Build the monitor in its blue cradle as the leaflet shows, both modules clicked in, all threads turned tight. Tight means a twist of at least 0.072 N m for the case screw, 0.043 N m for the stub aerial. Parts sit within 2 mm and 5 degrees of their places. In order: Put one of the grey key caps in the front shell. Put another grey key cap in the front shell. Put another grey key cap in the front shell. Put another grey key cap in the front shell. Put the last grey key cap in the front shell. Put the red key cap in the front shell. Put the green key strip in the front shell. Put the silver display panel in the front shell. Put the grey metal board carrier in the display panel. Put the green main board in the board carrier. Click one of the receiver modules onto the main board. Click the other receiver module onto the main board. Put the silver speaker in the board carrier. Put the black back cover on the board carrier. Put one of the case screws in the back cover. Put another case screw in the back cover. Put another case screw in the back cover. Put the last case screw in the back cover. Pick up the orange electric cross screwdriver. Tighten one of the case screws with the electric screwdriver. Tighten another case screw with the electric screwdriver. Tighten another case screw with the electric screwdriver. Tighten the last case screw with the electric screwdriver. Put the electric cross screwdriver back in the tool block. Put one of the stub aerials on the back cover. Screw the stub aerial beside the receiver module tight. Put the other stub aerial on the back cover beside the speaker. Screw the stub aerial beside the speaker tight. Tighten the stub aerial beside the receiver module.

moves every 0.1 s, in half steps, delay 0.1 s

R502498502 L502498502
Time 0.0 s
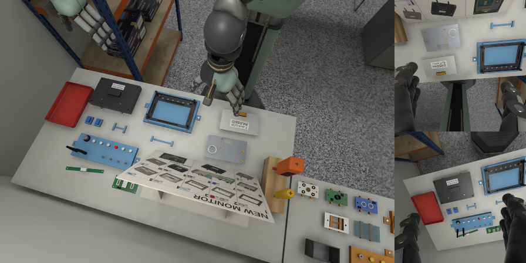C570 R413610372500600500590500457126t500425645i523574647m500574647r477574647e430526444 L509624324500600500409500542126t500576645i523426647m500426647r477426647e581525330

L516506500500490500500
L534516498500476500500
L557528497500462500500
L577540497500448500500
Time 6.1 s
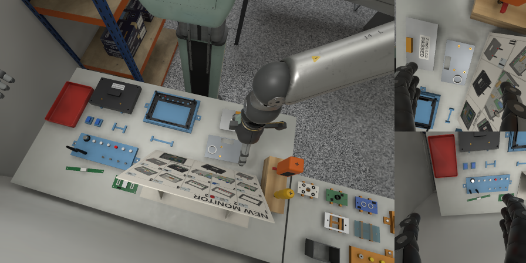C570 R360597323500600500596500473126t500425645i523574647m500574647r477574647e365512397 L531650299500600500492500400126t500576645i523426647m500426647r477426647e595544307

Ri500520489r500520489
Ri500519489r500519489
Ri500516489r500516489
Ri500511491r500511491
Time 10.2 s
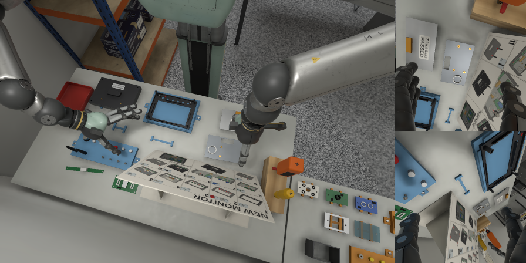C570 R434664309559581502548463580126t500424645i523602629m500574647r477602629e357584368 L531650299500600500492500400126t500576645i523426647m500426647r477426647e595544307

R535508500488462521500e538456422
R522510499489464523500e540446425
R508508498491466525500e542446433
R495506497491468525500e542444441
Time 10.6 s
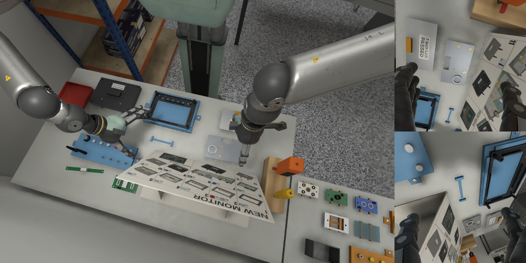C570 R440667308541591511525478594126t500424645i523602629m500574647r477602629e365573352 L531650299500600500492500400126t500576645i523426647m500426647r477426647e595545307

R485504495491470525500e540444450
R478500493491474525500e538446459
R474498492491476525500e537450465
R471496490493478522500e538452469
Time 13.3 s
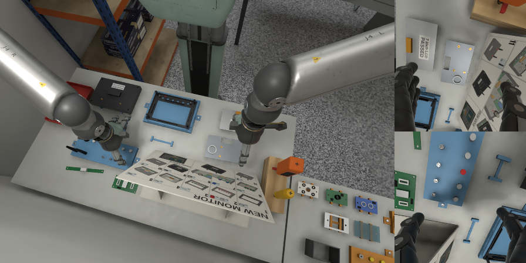C570 R425675302499600507493493600111t500434645i523602629m500563647r477602629e382559336 L531650299500600500492500400126t500576645i523426647m500426647r477426647e595544307

R498548502t500507499m500490499
R500526502t500506499m500489499
Rt500506500m500489500
Rt500507500m500489497
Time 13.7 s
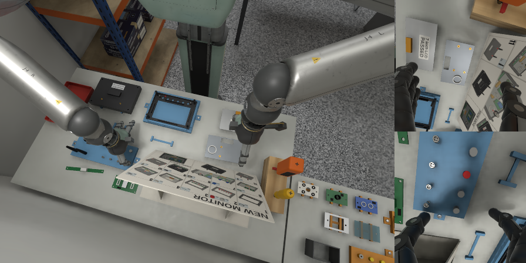C570 R425684302499600507493493600089t500443645i523602629m500550646r477602629e383564335 L531650299500600500492500400126t500576645i523426647m500426647r477426647e595544307

Rt500508500m500489492
R498498502t500509500m500489488
Rt500509497m500490488
Rt500509494m500491492
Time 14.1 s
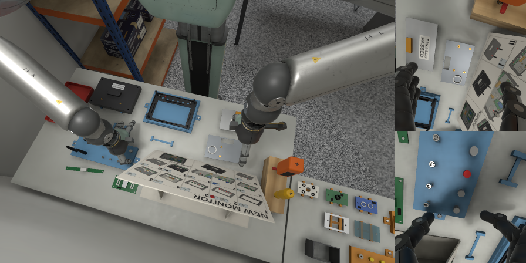C570 R425684302499600507493493600066t500451645i523602629m500535637r477602629e383564335 L531650299500600500492500400126t500576645i523426647m500426647r477426647e595544307

Rt500509491m500490496
Rt500509488m500491498
Rt500509489m500490500
Rt500509493m500495500
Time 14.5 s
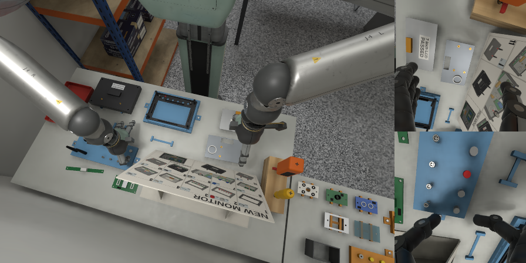C570 R425684302499600507493493600042t500464634i523602629m500523631r477602629e383564335 L531650299500600500492500400126t500576645i523426647m500426647r477426647e595544307

Rt500508496m500495500
Rt500507499m500496500
Rt500506500m500496500
Rt500507501
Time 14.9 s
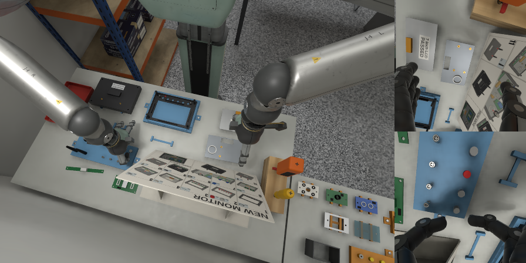C570 R425684302499600507493493600026t500473628i523602629m500517631r477602629e383564335 L531650299500600500492500400126t500576645i523426647m500426647r477426647e595544307

hold
Rt500504500
Rt500504500
Rt500504500
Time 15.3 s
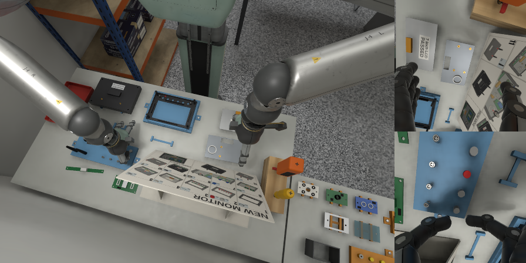C570 R425684302499600507493493600019t500479629i523602629m500515631r477602629e383564335 L531650299500600500492500400126t500576645i523426647m500426647r477426647e595544307

Rt500501499i500500501m500497499r500500501
Ri500501500m500501500r500501500
Rt500501500m500501500
Rt500502500
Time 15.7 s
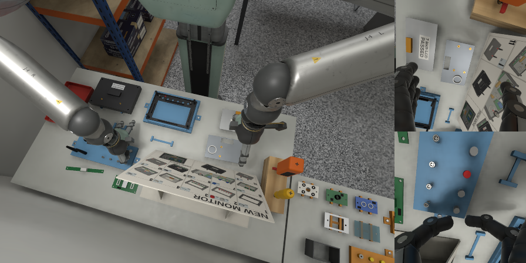C570 R425684302499600507493493600016t500481629i523603629m500516631r477603629e383564335 L531650299500600500492500400126t500576645i523426647m500426647r477426647e595544307

hold
hold
R500516500
R499530496500500498500
R500530498
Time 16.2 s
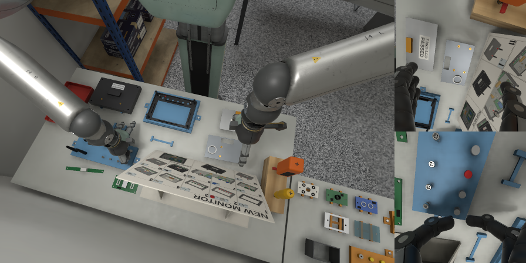C570 R425687302500600507493493600015t500482629i523603629m500516631r477603629e384567335 L531650299500600500492500400126t500576645i523426647m500426647r477426647e595544307

R500524500e504524499
Re500522500
R498502502
hold
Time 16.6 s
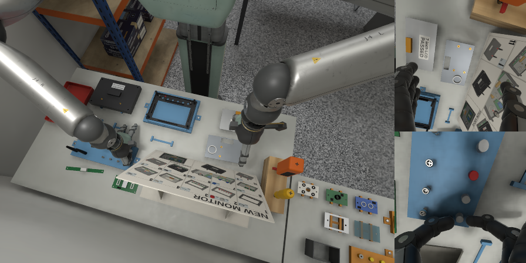C570 R425691301500600507493493600015t500482629i523603629m500516631r477603629e384570335 L531650299500600500492500400126t500576645i523426647m500426647r477426647e595545307

hold
Rt500502500m500498500
Rt500505500m500495500
hold
Rt500504500m500495500
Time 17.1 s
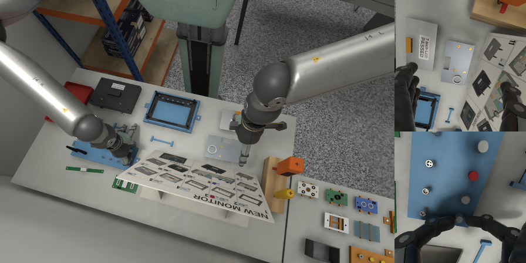C570 R425691301500600507493493600010t500485629i523603629m500513631r477603629e384570335 L531650299500600500492500400126t500576645i523426647m500426647r477426647e595545307

Rt500504500m500495500
Rm500495500
Rt500500499i500498501m500497498r500498501
Rt500501498i500495504m500496497r500495504
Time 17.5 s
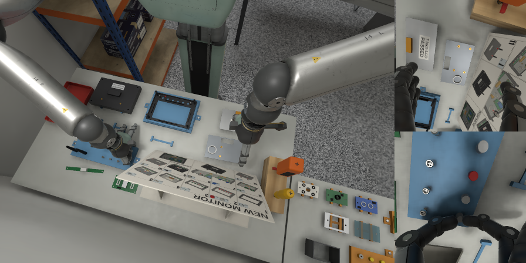C570 R425690301500600507493493600005t500487630i523602630m500510632r477602630e384570335 L531650299500600500492500400126t500576645i523426647m500426647r477426647e595545307

Ri500494505r500494505
Ri500495504m500497498r500495504
Ri500494504r500494504
Ri500494505r500494505
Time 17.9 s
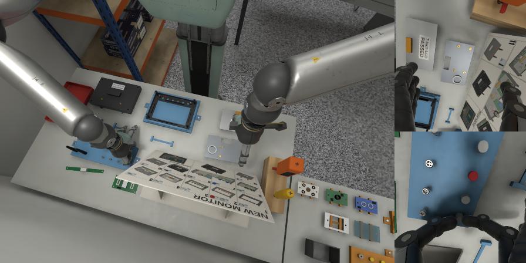C570 R425691301500600507493493600006t500486629i523595635m500510631r477595635e384570335 L531650299500600500492500400126t500576645i523426647m500426647r477426647e595545307

hold
Ri500495503r500495503
R500492502i500499500r500499500
R500482502i500500499r500500499
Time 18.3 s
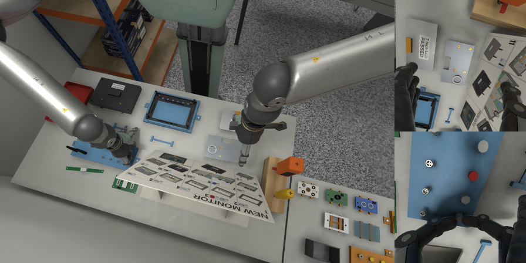C570 R425691301500600507493493600006t500486629i523590639m500510631r477590639e384570335 L531650299500600500492500400126t500576645i523426647m500426647r477426647e595545307

R498466502t500503499i500499500m500496498r500499500
R498458502
R498470502
hold
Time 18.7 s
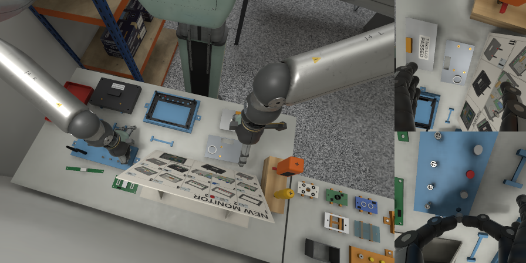C570 R425683301500600507493493600006t500487629i523589639m500510631r477589639e382565336 L531650299500600500492500400126t500576645i523426647m500426647r477426647e595545307

R500498502
hold
B499500500
B491500500
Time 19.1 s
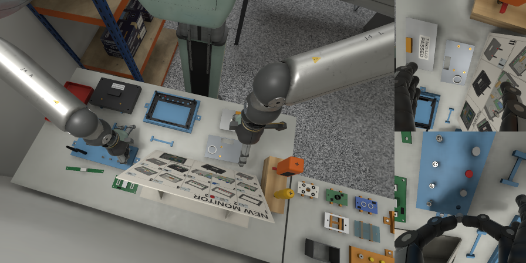C570 R425683301500600507493493600006t500487629i523589639m500510631r477589639e382565336 L531650299500600500492500400126t500576645i523426647m500426647r477426647e595545307

B480499499
B474499498
B479500499
hold
